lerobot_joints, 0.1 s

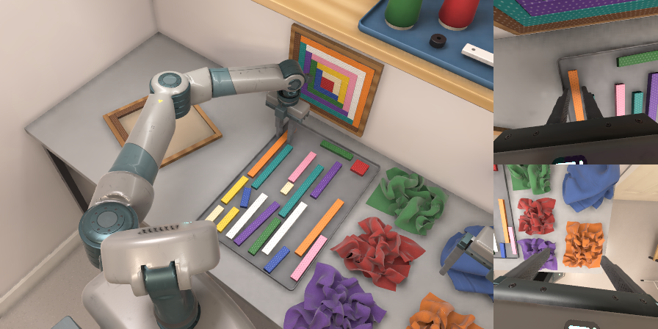R joints 108 58 -86 112 -73 104 -124, 520 -334 281, 0 0 -100, 0 -100 0, 128. L joints 83 39 -90 71 87 -83 39, 725 337 24, 0 0 -100, 12 -99 0, 31. Torso joints 634. Camera -31 -240 1172, 42 41 -81, 70 -72 -1
{"right_j1.pos": 108.0, "right_j2.pos": 58.3, "right_j3.pos": -85.6, "right_j4.pos": 112.3, "right_j5.pos": -73.5, "right_j6.pos": 104.3, "right_j7.pos": -123.5, "right_grip.pos": 100, "left_j1.pos": 83.0, "left_j2.pos": 39.3, "left_j3.pos": -90.5, "left_j4.pos": 70.7, "left_j5.pos": 86.6, "left_j6.pos": -83.4, "left_j7.pos": 38.5, "left_grip.pos": 24, "t1.pos": 634.0}

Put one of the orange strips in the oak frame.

{"right_j1.pos": 108.0, "right_j2.pos": 58.3, "right_j3.pos": -85.6, "right_j4.pos": 112.3, "right_j5.pos": -73.5, "right_j6.pos": 104.3, "right_j7.pos": -123.5, "right_grip.pos": 100, "left_j1.pos": 83.0, "left_j2.pos": 39.2, "left_j3.pos": -90.5, "left_j4.pos": 70.5, "left_j5.pos": 86.6, "left_j6.pos": -83.4, "left_j7.pos": 38.4, "left_grip.pos": 0, "t1.pos": 634.0}
